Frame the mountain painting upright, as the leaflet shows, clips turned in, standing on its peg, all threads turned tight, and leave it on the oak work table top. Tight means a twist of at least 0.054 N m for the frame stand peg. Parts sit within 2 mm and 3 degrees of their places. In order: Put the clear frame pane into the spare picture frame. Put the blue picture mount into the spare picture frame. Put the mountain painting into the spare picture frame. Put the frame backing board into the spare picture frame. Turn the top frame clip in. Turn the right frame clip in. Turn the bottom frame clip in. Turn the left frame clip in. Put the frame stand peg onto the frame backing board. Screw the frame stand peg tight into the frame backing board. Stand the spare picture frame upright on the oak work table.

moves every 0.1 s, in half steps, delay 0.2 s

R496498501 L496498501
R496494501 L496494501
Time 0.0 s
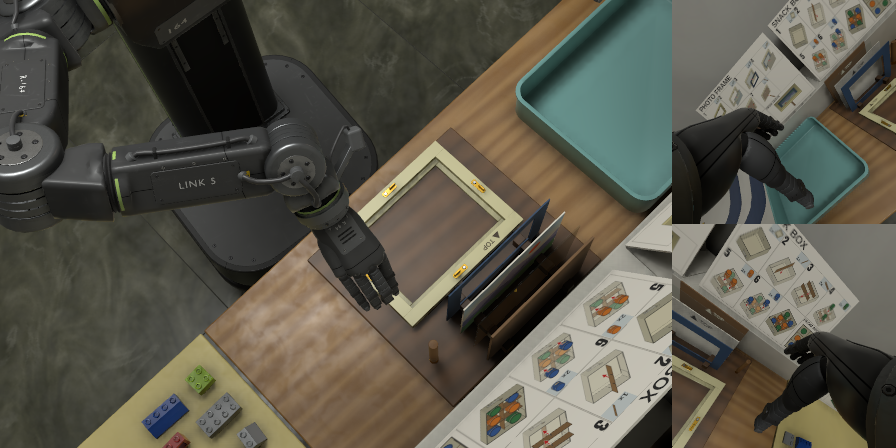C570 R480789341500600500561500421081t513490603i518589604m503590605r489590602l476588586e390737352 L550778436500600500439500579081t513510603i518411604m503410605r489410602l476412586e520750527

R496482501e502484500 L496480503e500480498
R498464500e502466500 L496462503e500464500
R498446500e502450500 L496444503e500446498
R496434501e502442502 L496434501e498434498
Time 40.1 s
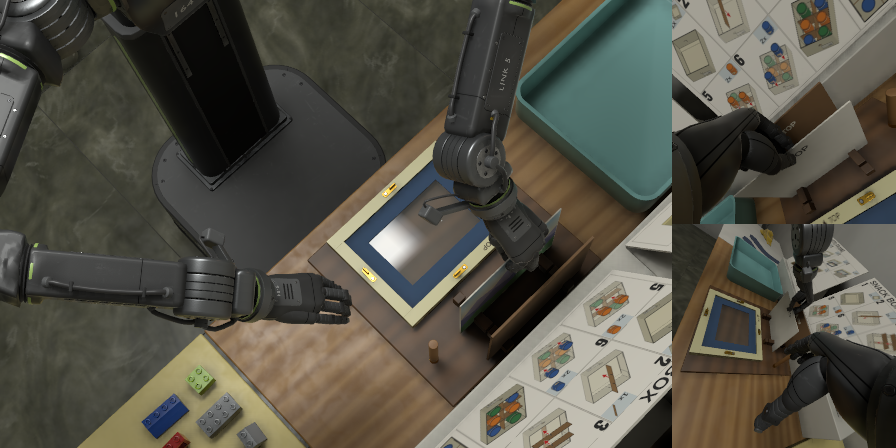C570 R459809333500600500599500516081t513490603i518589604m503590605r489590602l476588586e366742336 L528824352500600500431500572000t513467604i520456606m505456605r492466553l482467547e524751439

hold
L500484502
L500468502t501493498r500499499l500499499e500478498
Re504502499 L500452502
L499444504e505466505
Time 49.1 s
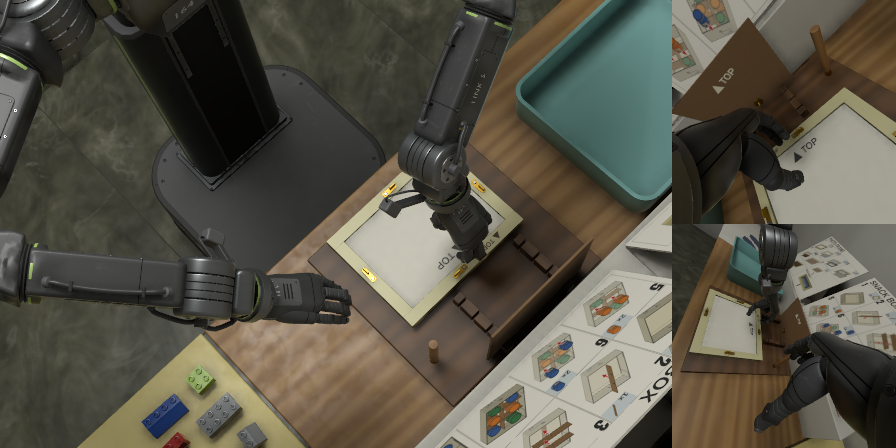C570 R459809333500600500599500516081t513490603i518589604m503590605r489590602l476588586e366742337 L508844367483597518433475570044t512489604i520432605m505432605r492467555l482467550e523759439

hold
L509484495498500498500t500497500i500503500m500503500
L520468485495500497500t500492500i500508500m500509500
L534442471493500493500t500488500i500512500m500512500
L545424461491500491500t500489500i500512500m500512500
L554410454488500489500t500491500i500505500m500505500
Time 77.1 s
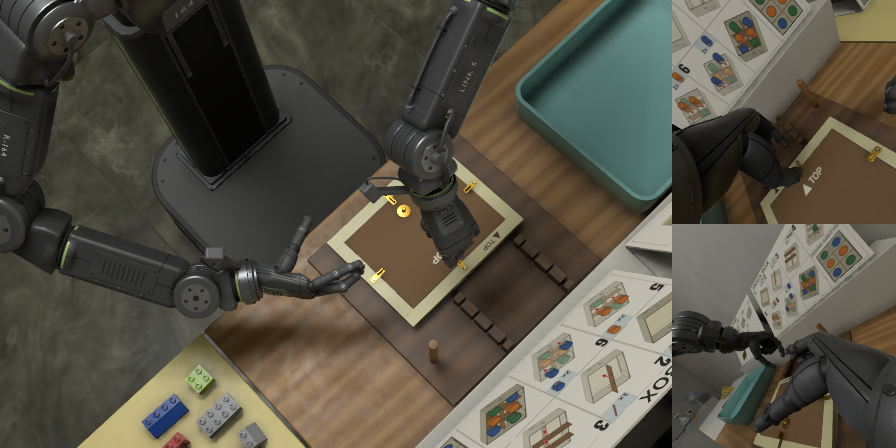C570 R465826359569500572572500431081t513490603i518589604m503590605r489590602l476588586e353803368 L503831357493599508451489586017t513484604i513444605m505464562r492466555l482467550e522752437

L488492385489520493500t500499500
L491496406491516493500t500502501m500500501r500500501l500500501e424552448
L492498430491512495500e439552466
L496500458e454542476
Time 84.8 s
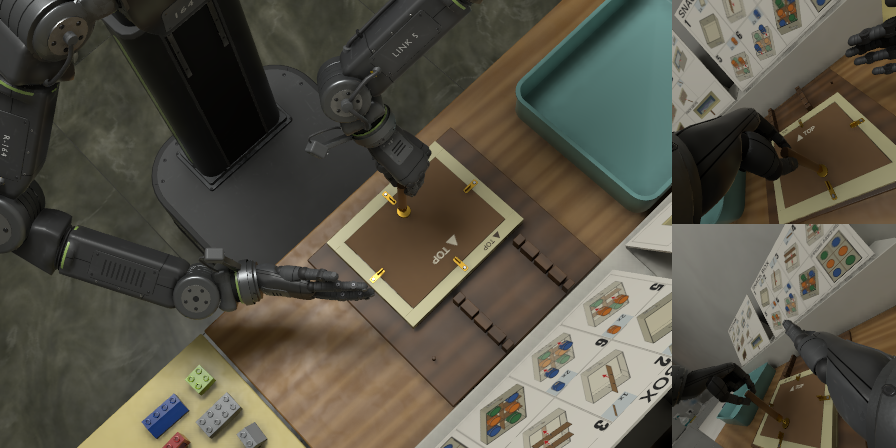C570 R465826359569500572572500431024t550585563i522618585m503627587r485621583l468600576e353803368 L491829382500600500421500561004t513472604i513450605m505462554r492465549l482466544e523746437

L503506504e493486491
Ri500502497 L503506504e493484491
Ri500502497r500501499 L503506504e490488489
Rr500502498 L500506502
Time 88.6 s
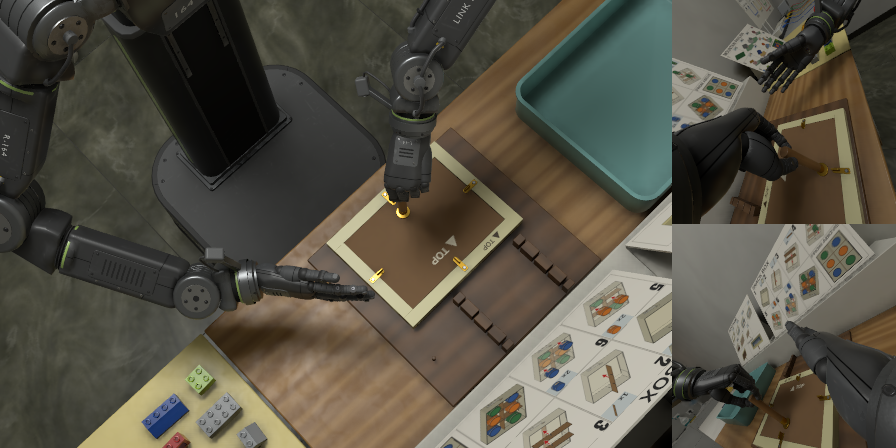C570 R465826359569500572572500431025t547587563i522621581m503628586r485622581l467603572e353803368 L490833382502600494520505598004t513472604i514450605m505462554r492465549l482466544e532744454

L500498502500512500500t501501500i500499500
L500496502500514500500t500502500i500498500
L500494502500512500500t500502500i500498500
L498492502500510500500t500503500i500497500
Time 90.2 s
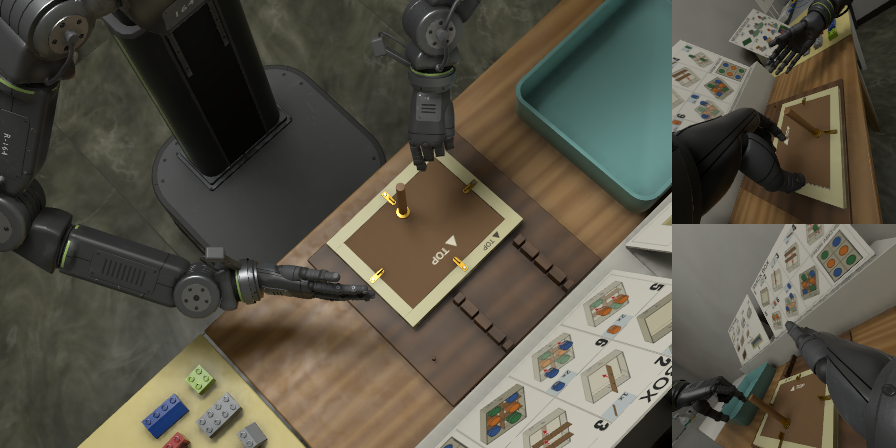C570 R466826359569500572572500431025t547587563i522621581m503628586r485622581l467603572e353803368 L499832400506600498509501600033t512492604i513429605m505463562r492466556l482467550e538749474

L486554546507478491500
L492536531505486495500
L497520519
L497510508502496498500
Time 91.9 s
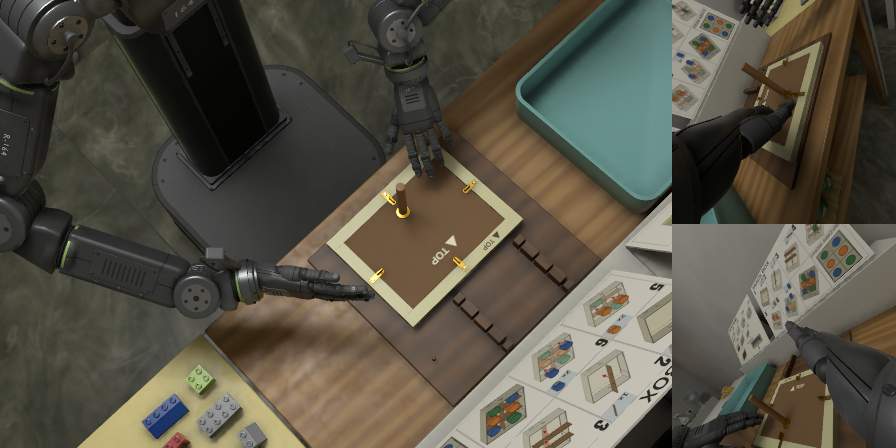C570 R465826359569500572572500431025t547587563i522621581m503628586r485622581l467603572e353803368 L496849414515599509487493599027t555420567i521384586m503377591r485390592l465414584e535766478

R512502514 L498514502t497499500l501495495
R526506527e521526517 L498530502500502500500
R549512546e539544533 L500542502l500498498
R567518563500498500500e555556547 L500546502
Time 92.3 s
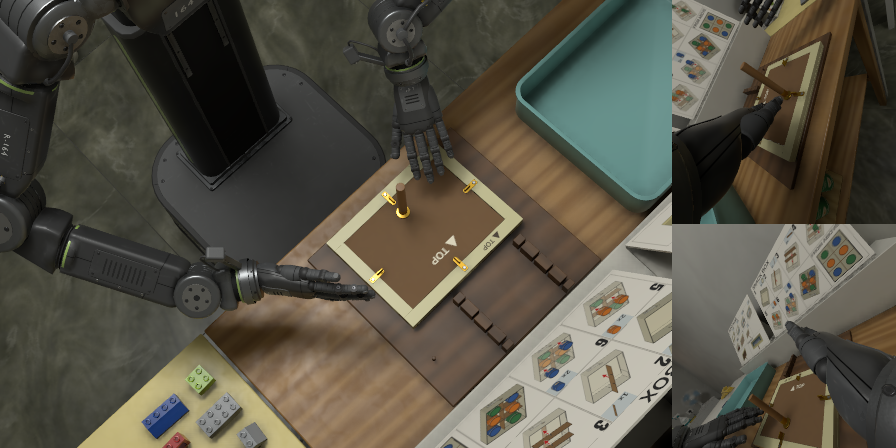C570 R466826360569500572572500431025t547587563i522621581m503628586r485622581l467603571e353803368 L496849414515599509487493599025t547413562i522380582m503371586r485379583l466399573e535767478

R581522576e568560555 L500540502
R588524581e574554550 L500530502
R590524582e577544544 L498522502
R589522585e576536538 L498516500
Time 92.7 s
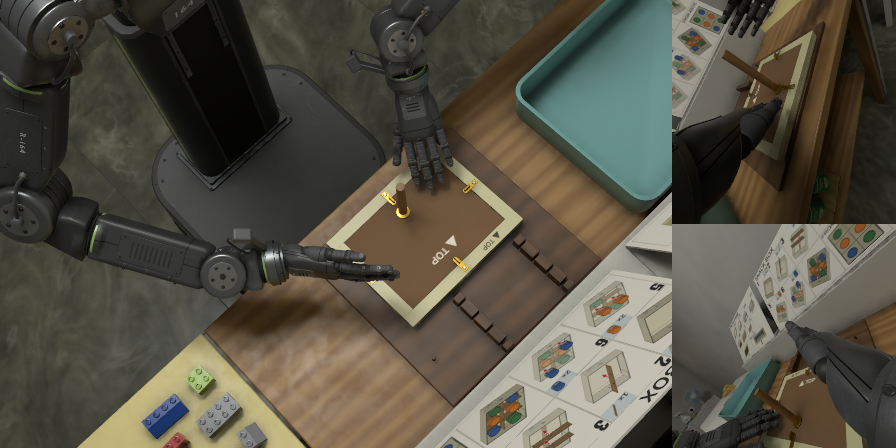C570 R476829369569500573573500431025t547587563i522621581m503628586r485622581l467603571e361811375 L496856414515599509488493599025t546413563i522380582m503371586r485378582l466397571e534771477

R576516584e566528537 L498510500
R564512582e553522535
R544506569e538516529
R528504553e525510523 Li501501501m502503503
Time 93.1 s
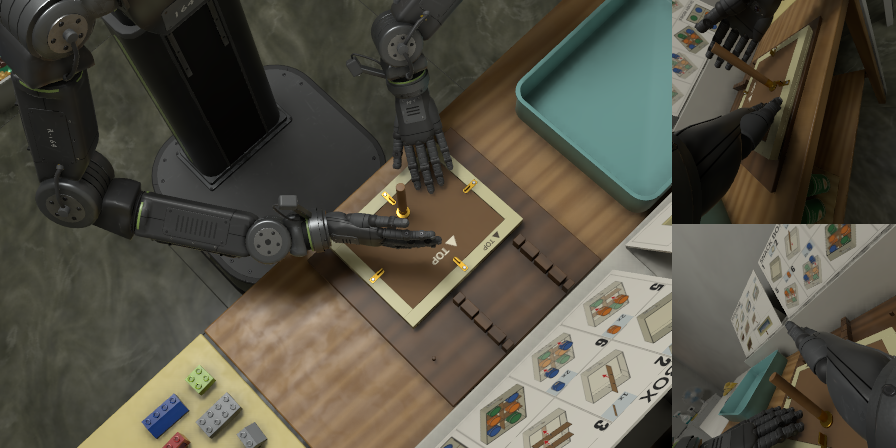C570 R491833383568500573573500432025t547587563i522621581m503628586r485622581l467603571e373818382 L496859414515599508488494599026t546413563i522379581m503369584r485378582l466397571e533773477

R515500536e514506514 Lm502503504
R507500523e509504509 Lm502504504
R504500514500500498500t500500499e505502503
Re505502503 Li501501502m502504505
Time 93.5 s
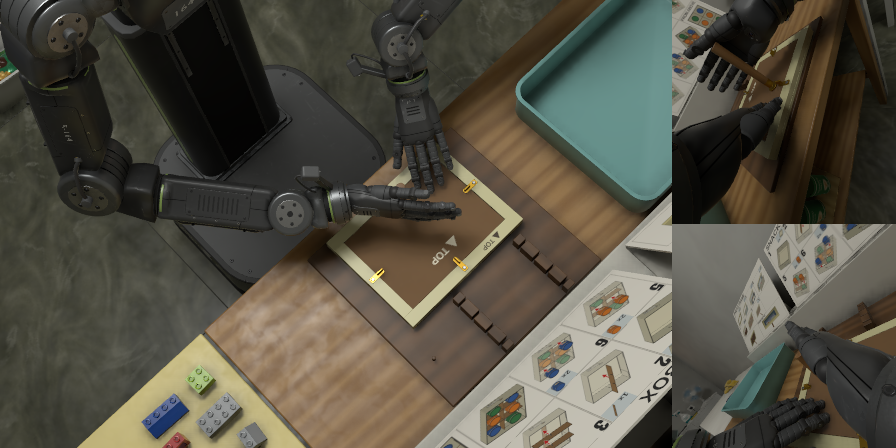C570 R497834392569500573573500431025t547587563i522621581m503628586r485622581l467603571e378820387 L496859414515599507488495599026t546413563i522379580m503369583r485378582l466397571e533773477

Rt498501499
Rt499501500 Li501502502
Rt497501500 Li501503503m503504505
Rt499501500 Lm503505505
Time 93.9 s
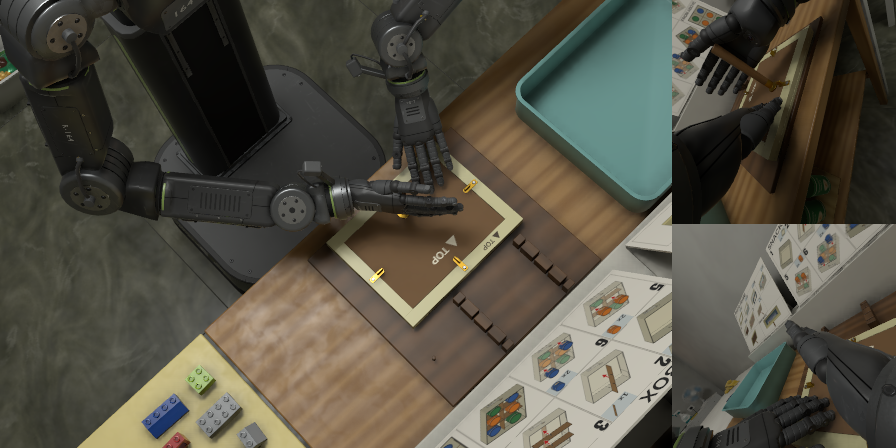C570 R497834394569500573573499431025t547587562i522621581m503628586r485622581l467603571e379820387 L496859414515599507488495599026t546413563i522379581m503370584r485378582l466397571e533773477

R500500502t497501501 L498506502i501502501
L498510502
Rt496501501 L498512502i501501501m504504505
Rt497501500 L500512502i501500501m504505506
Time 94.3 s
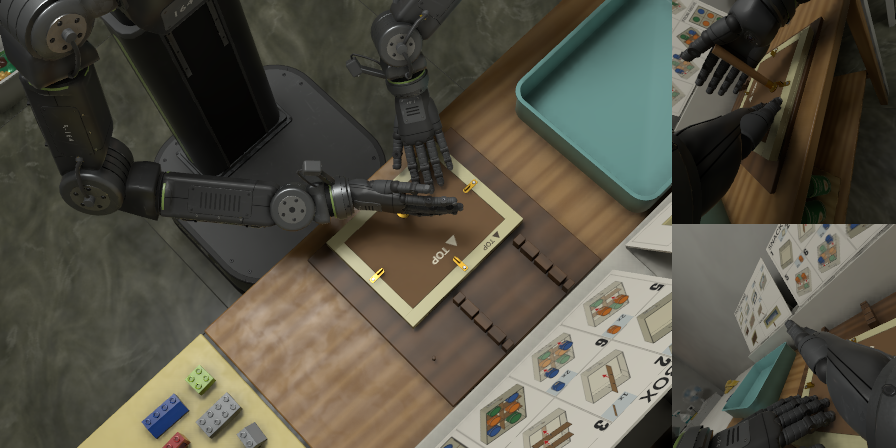C570 R497834394569500573573499431025t549587562i522621581m503628586r485622581l467603571e379820387 L496859413515599507488495599025t546413563i523380581m503370585r485378582l466397571e533773477

Rt497501500 L500512502i501500501
Rt497501500 L500512502i501502503m504506506
Rt497501500 L498512502m504506507
L498514502i501504504m504507508
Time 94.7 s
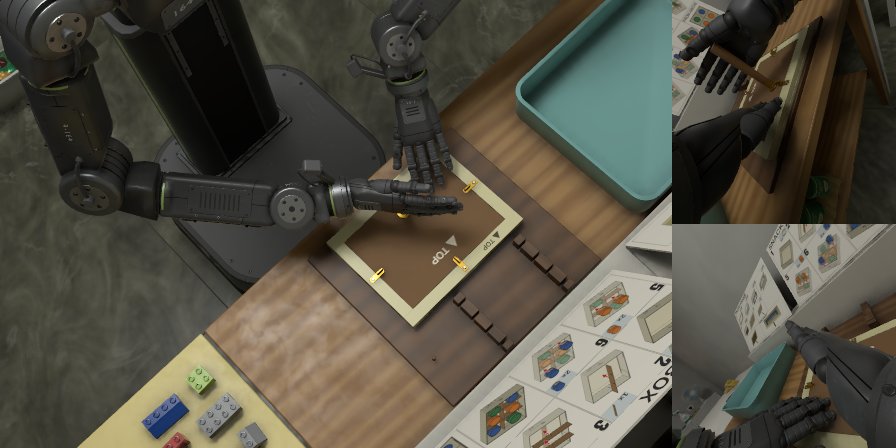C570 R497834394569500573573499431025t547587562i522621581m503628586r485622581l467603571e379820387 L496860413515599506488496599027t546413563i523378579m503369583r485378582l466397571e533774478

Rt497501500 Lm504508508
Li501505505m505509509
Lm505510510
Rt497501500 Li501504505m505508509
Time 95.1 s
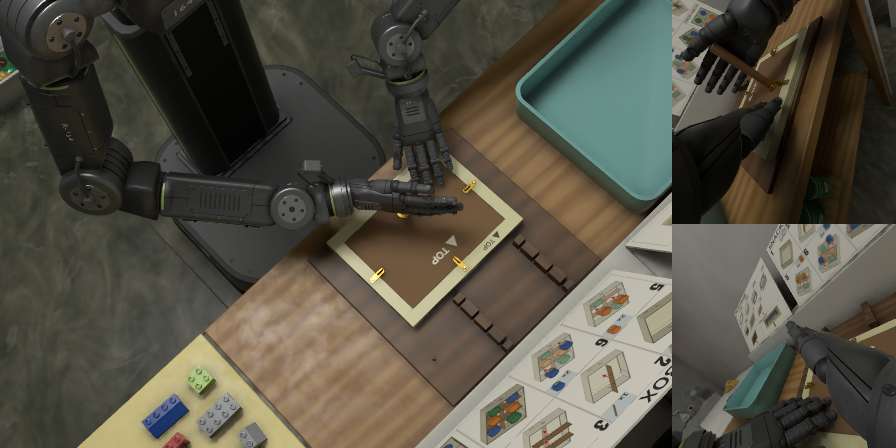C570 R497834394569500573573499431024t546588562i522621581m503628586r485622581l467603571e379820387 L496861413515599505488497599027t546413563i523378579m503368582r485378582l466397571e533775478

Lm505508509
Lm505509510
Li501505506
R501502506 L498512502i500506507m505510511
R499502510t499501500 L498514502
R490502514 Li501507507m505511512
R480502513t500500501 L501516504i501507507m506512512
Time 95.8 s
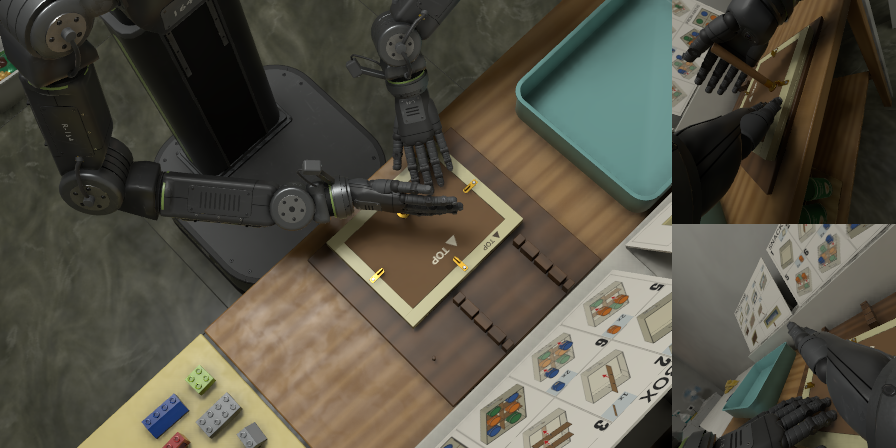C570 R497834394569500573573499431024t544588562i522621581m503628586r485622581l467603571e379820387 L496861413515599504487498599027t546413563i522378580m503369583r485378582l466397571e533775478

R472502514t500500501l500500501 Li501507507m506513513
R468500515
R465500513t501500500r499500500l500500501 Li501507507m506513513
R464500515r500499500 Li501507508m506514513
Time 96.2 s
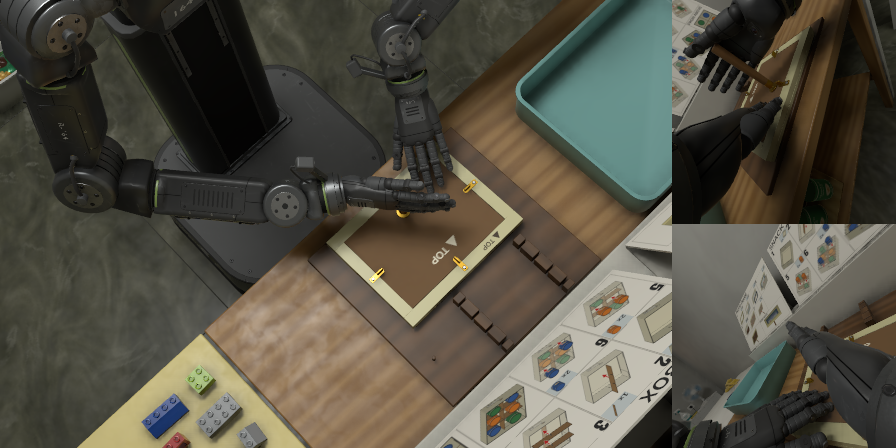C570 R494834395569501573573499431024t546588563i522621581m503628586r485622581l467604571e376820388 L496861413515599503488499599026t546413563i523379580m503370584r485378582l466397571e533775479

R464500515l500498503 Lm506514513
R464498515t501500500l500497503 Li500507508m506514513
R464500515r500500499l500497503
R464498517r500499500 Lm505514513
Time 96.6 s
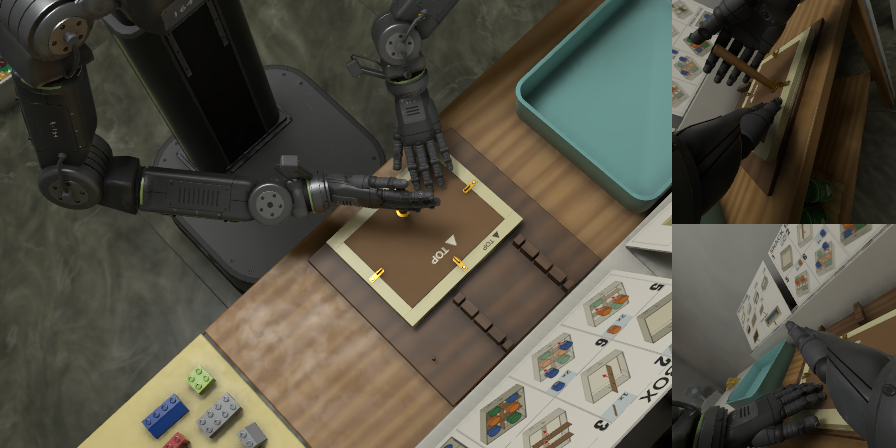C570 R488834396569501573573499431025t547587563i522621581m503628586r485622582l466605570e371820390 L496860413516599502488500599025t546413563i523379581m504370585r485378582l466397571e533775479

R464500517t501500500r500500499 Li500506506
R464498517t499500500r500499500
R464500517r500499499 Lm505514513
R466498517t498501500r500498501
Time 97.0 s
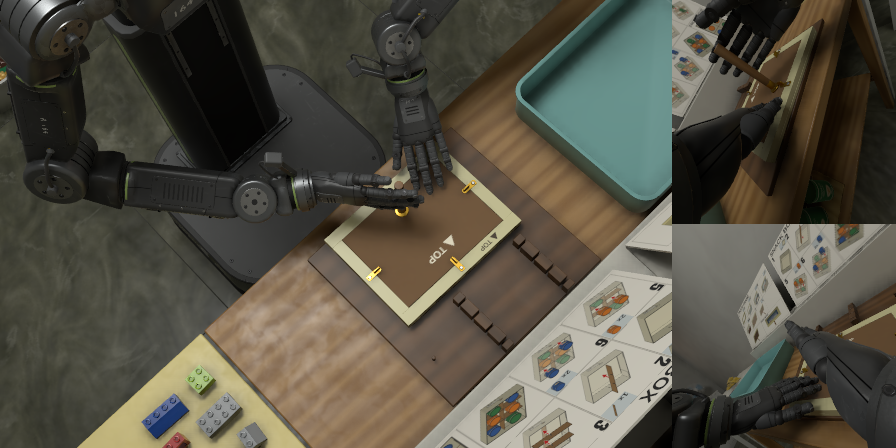C570 R483834398569501572572499431025t548587563i522621581m503628586r485623580l466605569e365819392 L496860413515599502488500599025t546413563i523380582m504371585r485378582l466397571e533775479

R476500513t500501500r500497501l500498502
Rl500501500 Lm505514514
Ri500496505m501499502r500499500 Lm505515514
Rt499500500i500495506m501498503r500495503
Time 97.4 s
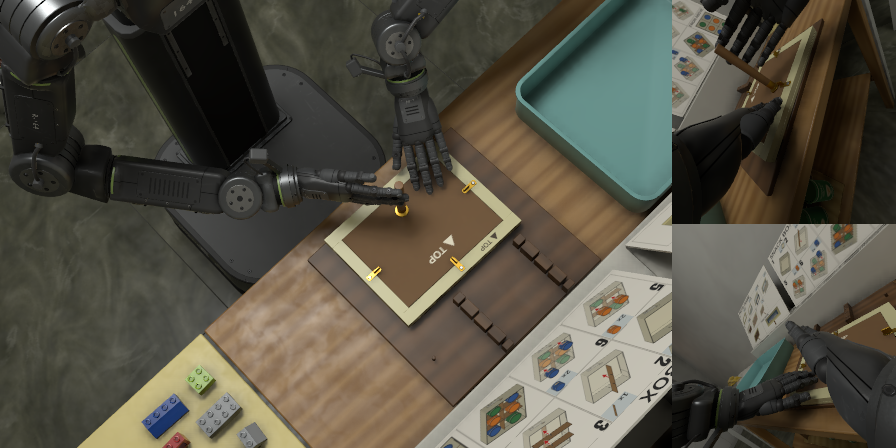C570 R478834399569500572572499431027t547587563i522624578m503630584r485624578l467602573e360818394 L496860413516599502488500599025t546413563i523380582m504371585r485378582l466397571e533775479

Rt499500500r500497503
Ri500494507m501498503r500496504l500501498 Lm504515513
Rr500497504 Li499505505
Ri500494507m500498503r500497505l500500499 Lm504514513
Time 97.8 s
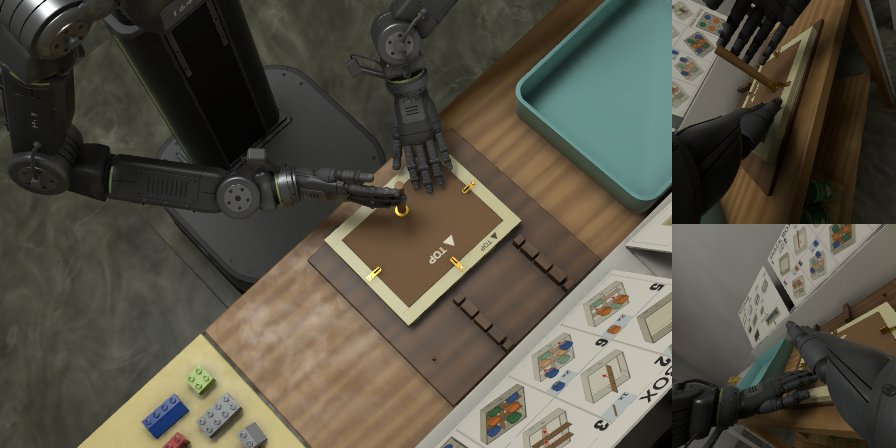C570 R477834399570500572572499430027t546587562i523623578m504631583r485623578l466603572e359818395 L496860413516599502488500599025t546413563i523380582m504371585r485378582l466397571e533775479

Ri500493507m500497503l500499501 Lm504515513
R502498500i500493508m500497503r500497505
R500498488i500493508r500496505
R517500477m500496504
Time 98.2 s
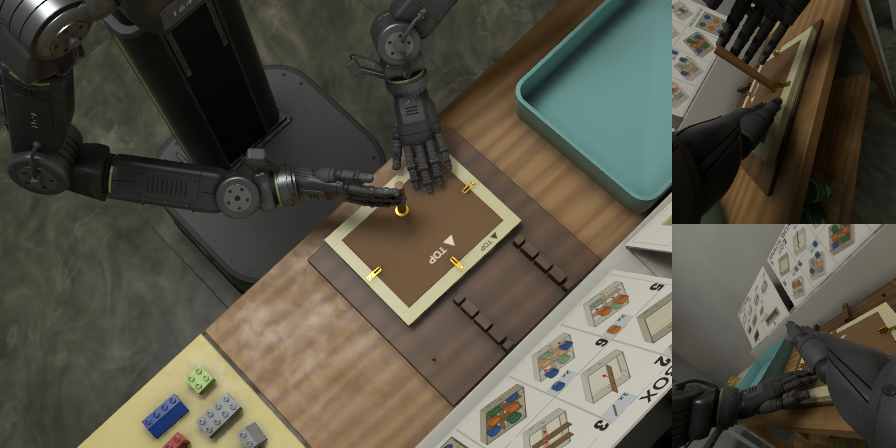C570 R477834399570500572572499430027t546587562i523622579m504631584r485623579l467603571e359818395 L496860413516599502488500599025t546413563i522380582m503371585r485378582l466397571e533775479

R555500472i500494506r500498503 Lm505515514
R589500471m500501500r500499502
R603500473500498502500i500498501r500501499
R593500485i500504496r500501499
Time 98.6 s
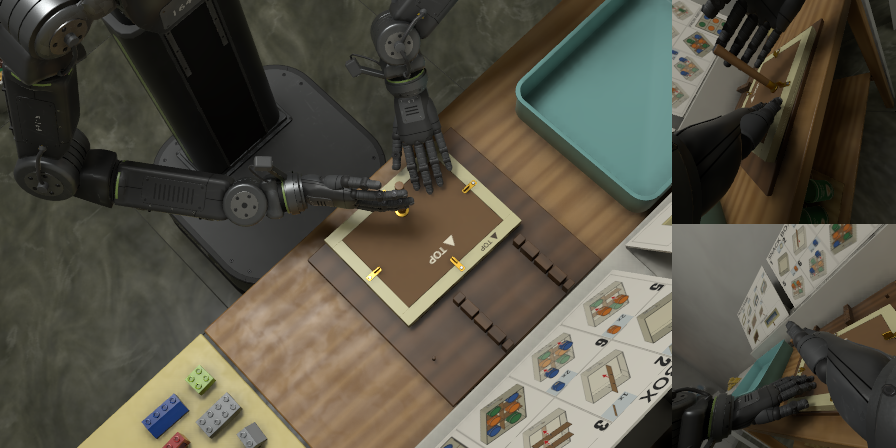C570 R482834396569499572572499431022t546587562i523616586m504627588r485620583l467603572e362819392 L496860413516599502488500599025t546413563i522380581m503370585r485378582l466397571e533775479

R565500501i500505495m500501499r500502498 Li500505506m505516515
R536500513m500499500r500501499
Ri500502498
R505500507 Lm505517515
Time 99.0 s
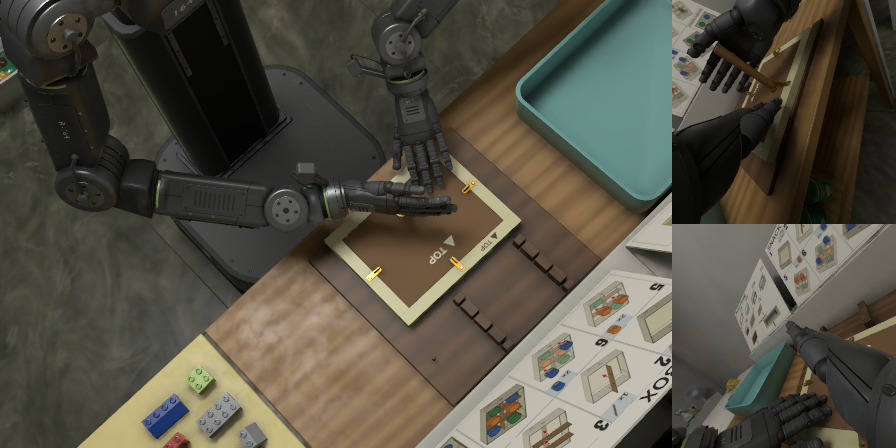C570 R496834394568499573573500432024t546587562i523619583m504629586r485622582l467603572e377820388 L496860413516599502488500599026t546413563i523379581m504370584r485378582l466397571e533775479

Rm500501499
R503500504 Lm505517515
Li500505505m505516514
R501500504
R493500509
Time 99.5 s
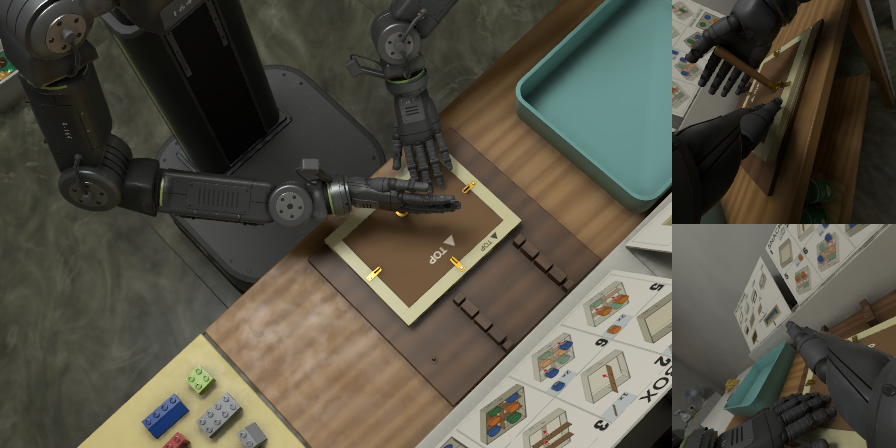C570 R497834395569500573573500431025t546587562i523620581m504629585r485621582l467603572e378821389 L496860413516599502488500599025t546413563i522380582m504371585r485378582l466397571e533775479

R484500512 Li500504504m505517514
R474500516
R468500515
R466500515
R464498515
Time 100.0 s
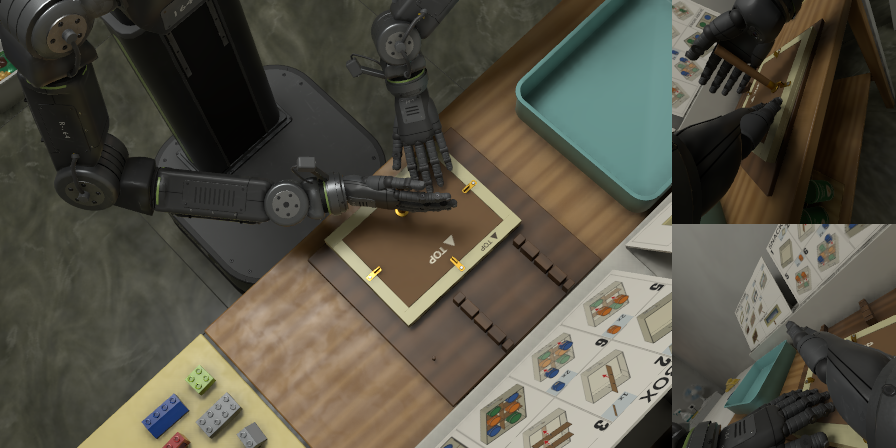C570 R495834396569500573573500431025t546587562i523620581m504629585r485621582l466603571e376821389 L496860413516599502488500599025t546413563i523380582m504371585r485378582l466397571e533775479

R464500515
R464500515 Lm505517515
R464500515
R464500515l500499502
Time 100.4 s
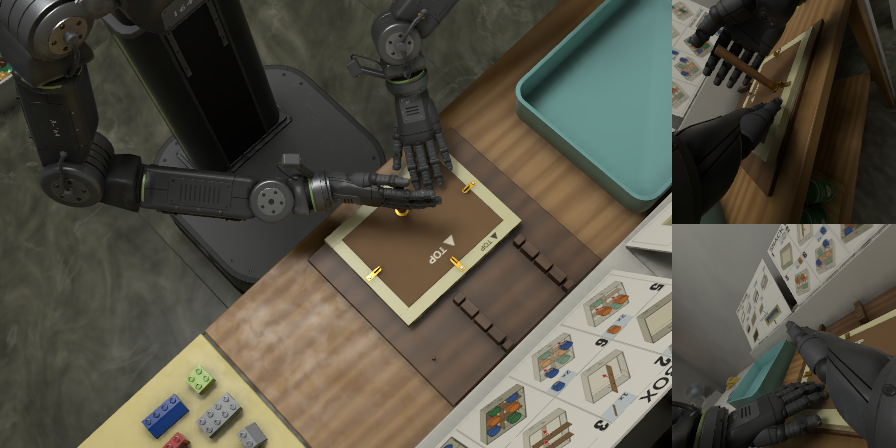C570 R489834397569501573573500431025t546587562i523621581m504629585r485622582l466604570e370820391 L496860413516599502488500599025t546413563i523380582m504371585r485378582l466397571e533775479

R464500517
R464500517l500497504
R464498517i500498503 Li500503504
R466498517i499497504m500499501l500496505
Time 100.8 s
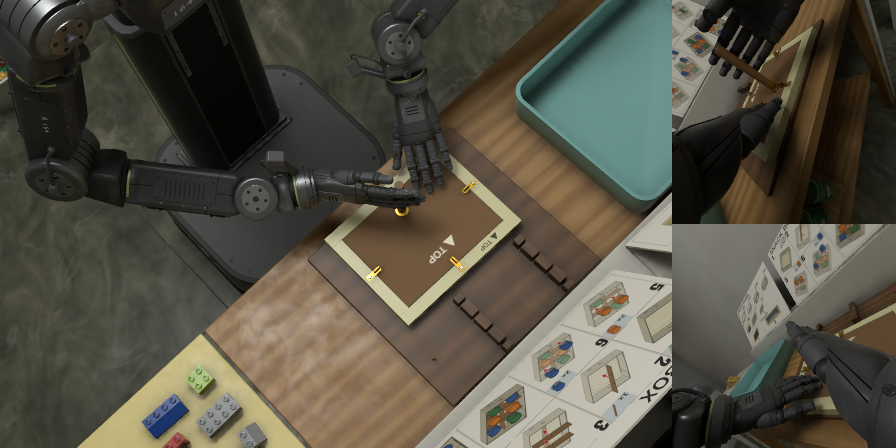C570 R483834398569501572572500431026t546587562i523622579m504629585r485623581l466607567e365819393 L496860413516599502488500599025t546413563i523380582m504371585r485378582l466397571e533775479

R476500515r500497503l500497504 Li500503503
R486500512i500494507m500497504l500499501 Li499505505m504517515
Rr501496505l500500499
Ri500493508r501495507 Li500503503
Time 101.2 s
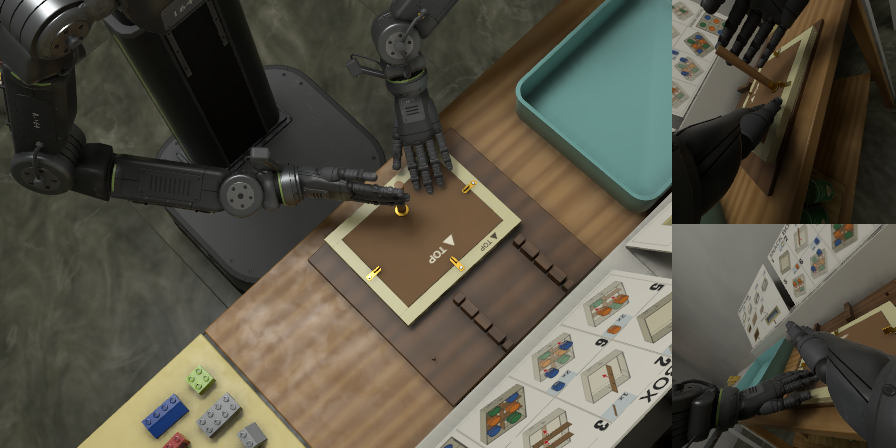C570 R478834399569501572572500431028t546587562i522624577m504631583r485625577l466603572e360818395 L496860413516599502488500599025t546413563i522379582m504371585r485378582l466397571e533775479

Rr501494507l501499500
Ri500493508r501495506l500502497 Lm505517515
Ri500493508m500496505r501495506
Ri500493508r501494507
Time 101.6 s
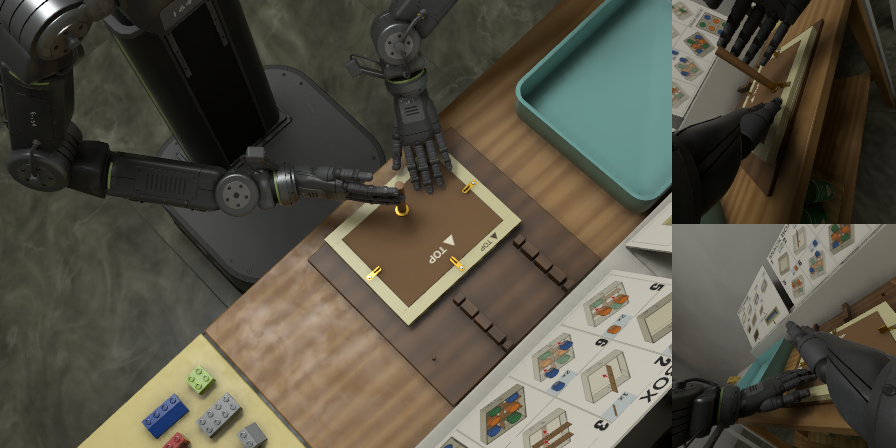C570 R477834399570500571571500430027t546587562i522623579m504631583r485624579l467601575e359818396 L496860413516599502488500599025t546413563i522380581m503371585r485378582l466397571e533775479

Ri500492508m500495505r500494508
Rr500493508 Li501503503
Rm500495505r500494507
Ri499493507m500494506
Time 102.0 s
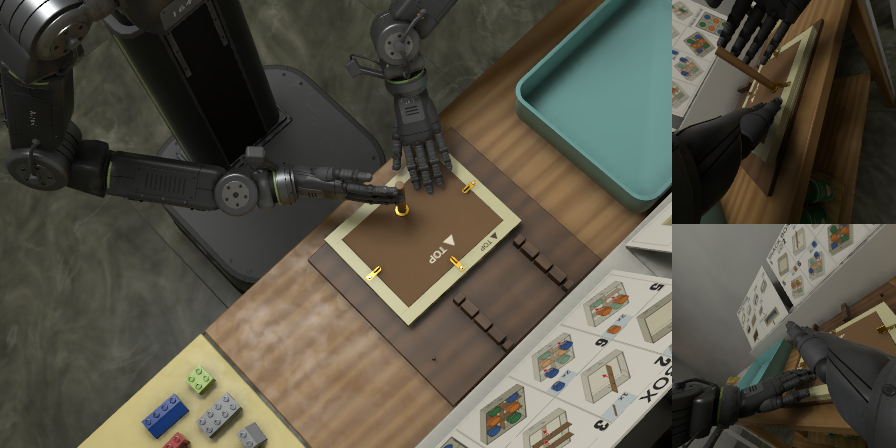C570 R477834399570500571571500430026t546587562i523622580m504631584r485623580l467601574e359818397 L496860413516599502488500599025t546413563i522380581m503371585r485378582l466397571e533775479

Ri499493507 Li501503504
Ri499494507 Lm506517515
R505498509m499494507l500499501
R504498497m499495506l500501498 Li502503503
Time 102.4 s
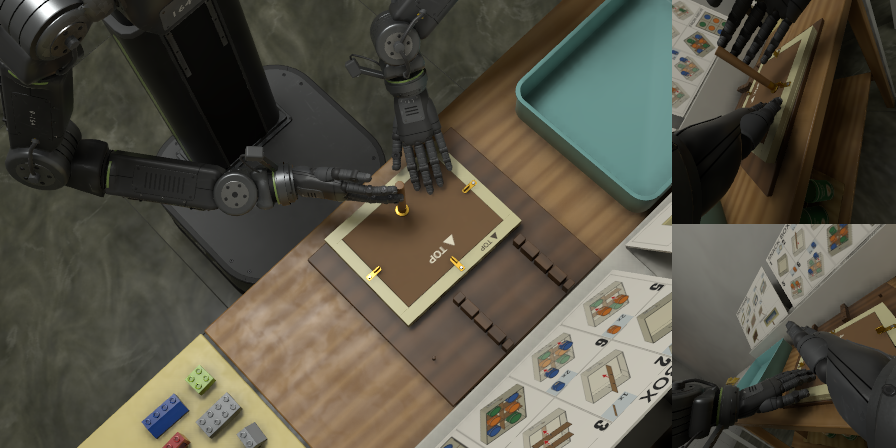C570 R476834399571500571571500429025t546587562i523620582m504630584r485622581l467602574e359818397 L496860413516599502488500599025t546413563i522380581m503371585r485378582l466397571e533775479

R510498484m499494507
R545500476m500494507r501495505l499503496 Lm506518515
R581500473i500497503r501495504
R606500475m500500499r501495504
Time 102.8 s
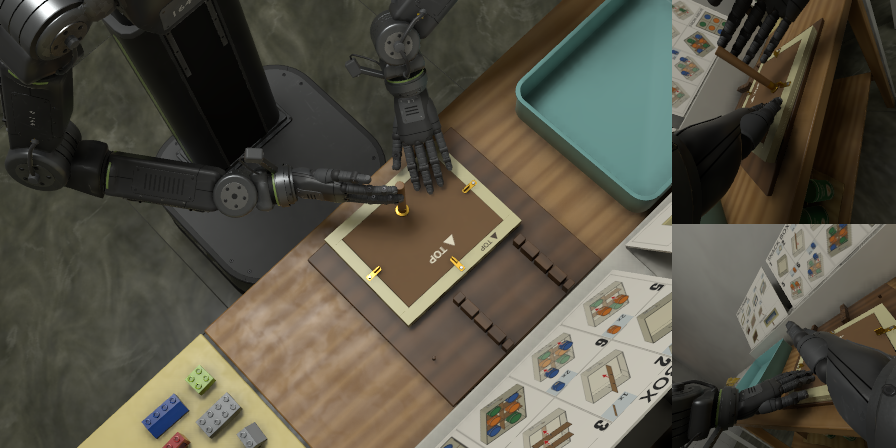C570 R476834398571500571571500429023t546587562i522618584m503628587r485620584l467601575e359818396 L496860413516599502487500599025t546413563i522379581m503371585r485378582l466397571e533775479

R604500477i500499500m500504495r500502497
R578500493i500503496m500505495r500505495
R548498509i501505495m500504496l500499501 Li500504504
R522500515i501505495r500503497l500502498 Lm504519516
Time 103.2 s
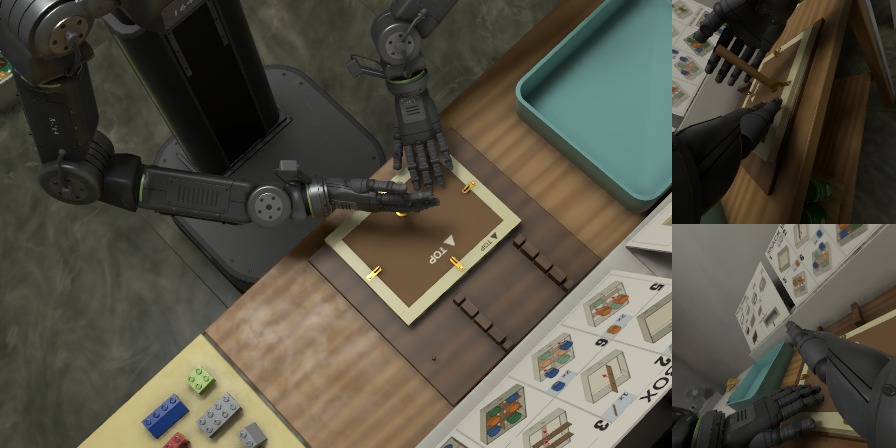C570 R491834394569499573573500431020t546587562i522615587m503625589r486615588l467602574e373821391 L497860413516599502488500599026t546413563i523379581m505371585r485378582l466397571e533775479

Rr500502498
Ri500501499
Rl500501498 Li500504504
Rl500501498
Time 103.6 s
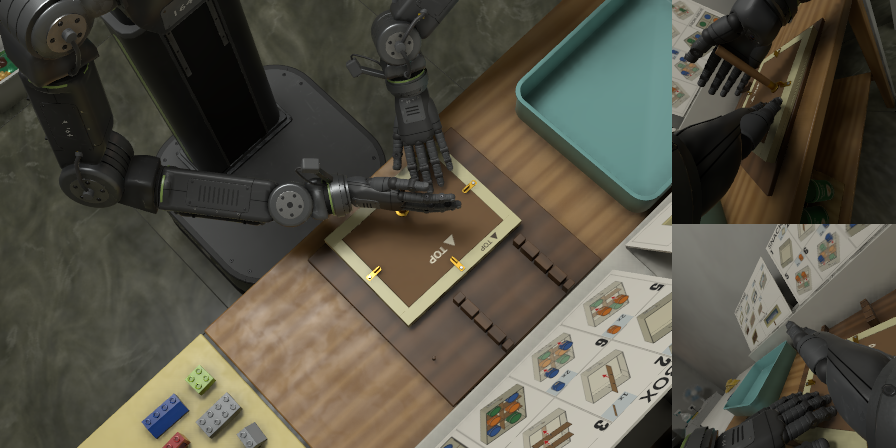C570 R497834395569500573573500431025t546587562i523620582m503629586r486621583l467602573e378821390 L496860413516599502488500599025t546413563i523380581m504371585r485378582l466397571e533775479

Rl500498502
R497500508l499501497
R488500514
R478500517l499503495
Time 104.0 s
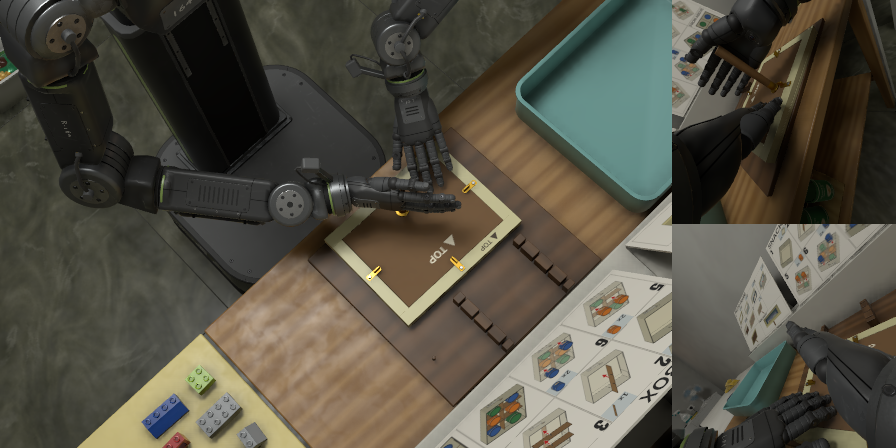C570 R497834395569500573573500431025t546587562i523621581m503629586r486622582l467601574e378821390 L496860413516599502488500599025t546413563i522380581m504371585r485378582l466397571e533775479

R472500516l499502495
R468500517502502500500l500501496
R464500517l500498500 Li500503504
R464498517i500499500l500499498 Lm504518515
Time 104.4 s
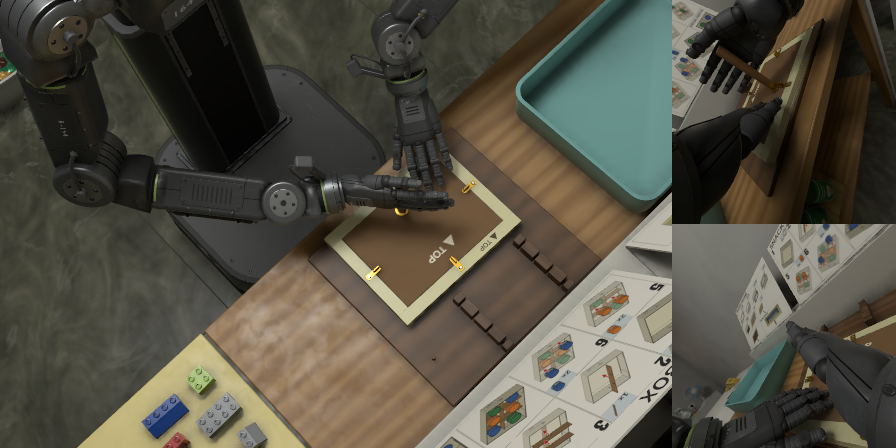C570 R494834396568501573573499432025t546587562i523621581m503629586r486622582l466604571e376821391 L496860413516599502488500599025t546413563i523380582m504371586r485378582l466397571e533775479

R465500513i500499500l500500498
R465500513l500502498
R466500515i500499501r499500501l500500502
R466500515i500501500m501499501l500499503
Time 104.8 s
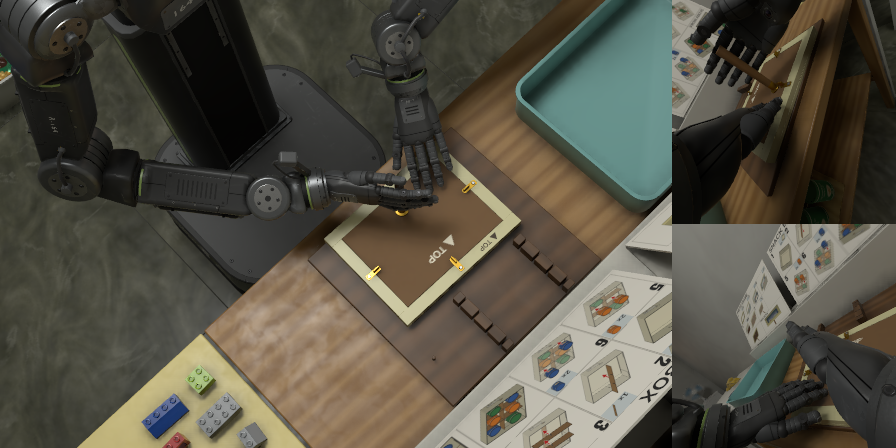C570 R488834398569500572572500431025t546587562i523621580m503629585r486622581l466604568e370821393 L496860413516599502488500599025t546413563i523380582m504371586r485378582l466397571e533775479

R468500515r499498502l500498504
R466500517i500499502r500498503l501497505 Lm504517515
R466500519i500496505l501496507
R472500518r500497503
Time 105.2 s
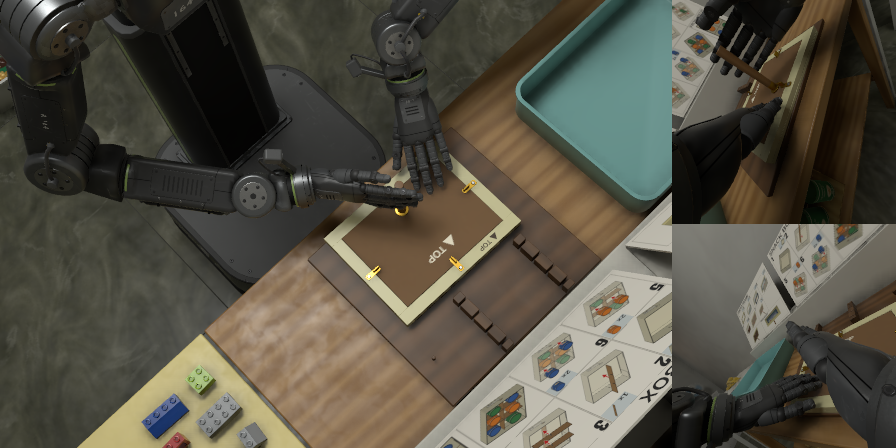C570 R482834399570500572572500430027t546587562i523624577m504629585r485624579l466607567e365820395 L496860413516599502488500599025t546413563i522380582m504372586r485378582l466397571e533775479

Ri500495506
R491500509l500501499
Ri497494507m500498503r501495506 Li500503503
R497500508
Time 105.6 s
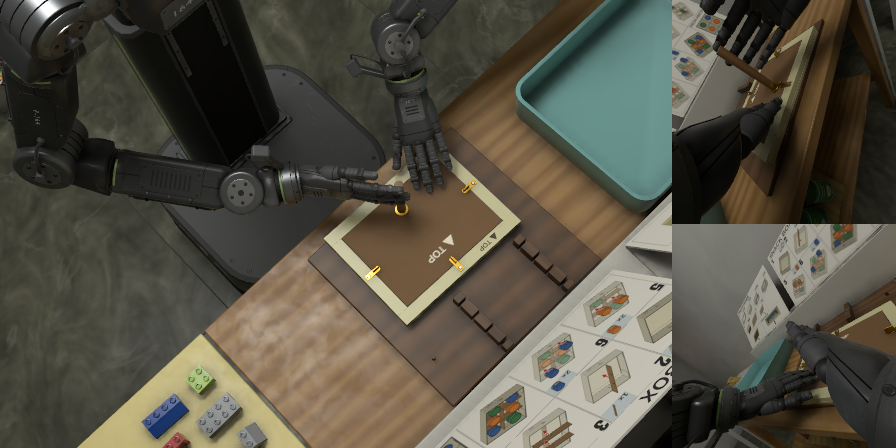C570 R478834400570500571571500430027t546587562i525623578m504631583r484625577l467601574e361819398 L496860413516599502488500599025t546413563i522380582m504371586r485378582l466397571e533775479

Ri496495506m500497504l499501498
R499502506i495495506m500496505r501494507
R495502495502496502500i495496504m500494507r501493508
R500502484502494502500m500495507r502493509l500501499
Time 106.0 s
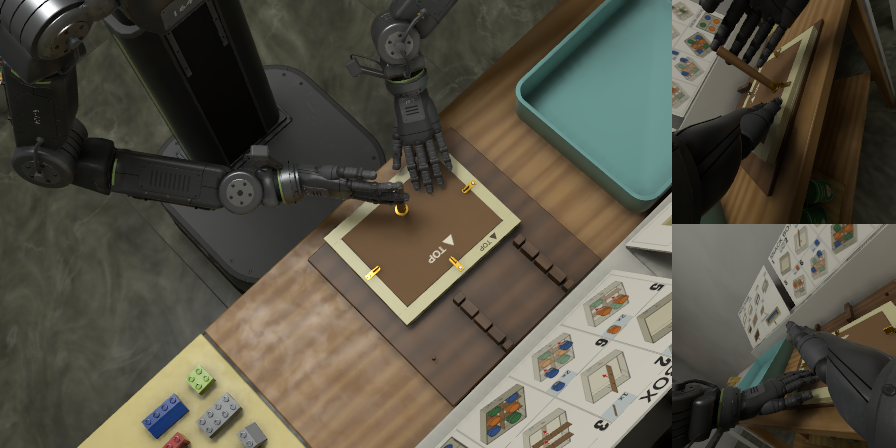C570 R478834400570500572572499430026t546587562i526620582m503632582r484625577l467603572e360819398 L496860413516599502488500599025t546413563i522380582m504371586r485378582l466397571e533775479

R527504478503484506500i494498502m501495506r502493508
R563504475504476512500i494499501m501496505r502493508 Li501503503
R593506475504468516500m501495505r502493507l500501498
R604506477504464518500i494500500m500499501r501495505
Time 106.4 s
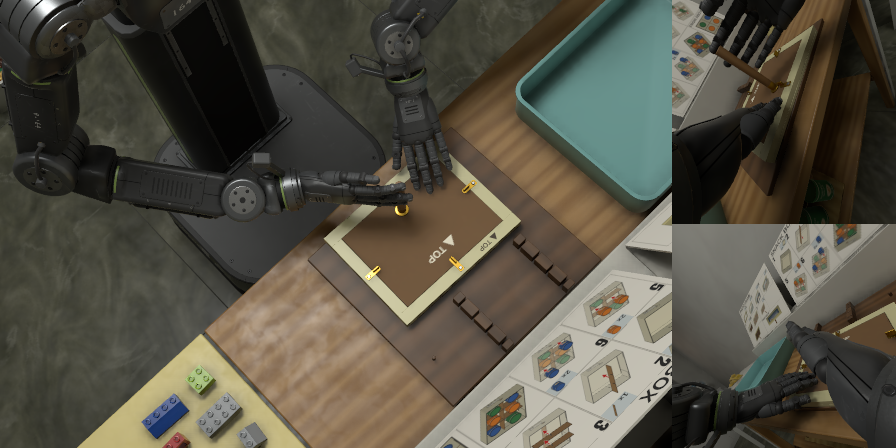C570 R480834398566501575575500434023t546587562i525616585m504628587r485621583l466603572e362819394 L496860413516599502488500599025t546413563i522380581m503371585r485378582l466397571e533775479

R579504487502466514500i500503497m500502497r500502499l500499501
R544500498499472508500i503504496m500504495r499505495e567478444 Li501503504
R517500504499482504500r499505494l499502498e534486467
Rt502500500
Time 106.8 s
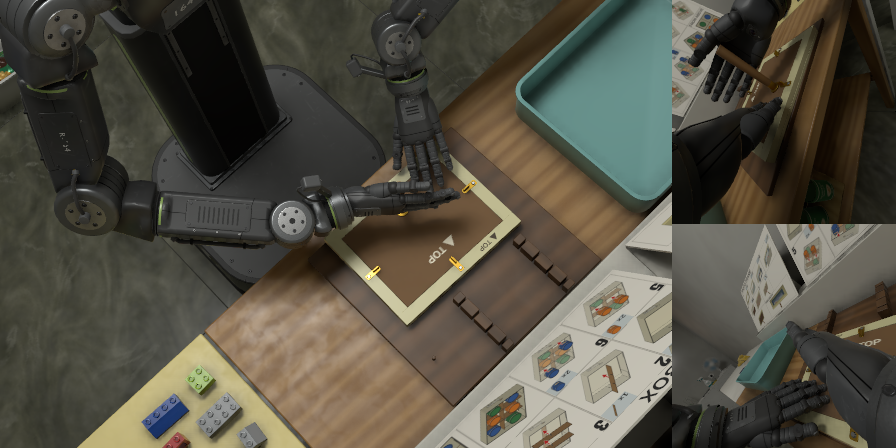C570 R494835395551503586586508449023t546587562i519618583m504627588r486618587l467602573e379817378 L496860413516599502488500599025t546413563i523379581m504371585r485378582l466397571e533775479

Li500503503m503519516
R500500500500498500500r499503496l500501499 Li500503504
Rt497501500
Li501503503
